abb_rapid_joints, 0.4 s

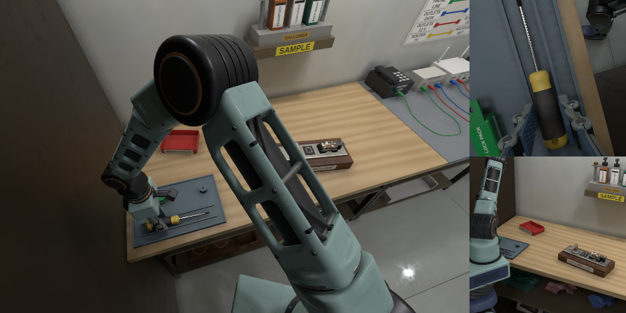R joints -48 50 24 101 -35 38 155, 239 442 39, 3 -5 -100, -88 -47 0, 31. Torso joints 406. Base. Head 12 51. Camera -5 151 736, 61 13 -78, 21 -98 0
MoveAbsJ [-48.2,50.1,23.7,101.4,-34.7,38.5,155.4], vmax, fine, tool0;
g_MoveTo 31.3;
Set_torso [405.7];
Set_base [0.0,0.0,0.0];
Set_head [12.1,51.0];

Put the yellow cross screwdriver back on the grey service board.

MoveAbsJ [-47.6,50.2,24.0,101.7,-34.6,37.8,154.9], vmax, fine, tool0;
g_MoveTo 46.4;
Set_base [-0.1,-0.1,0.0];
Set_head [11.9,51.0];
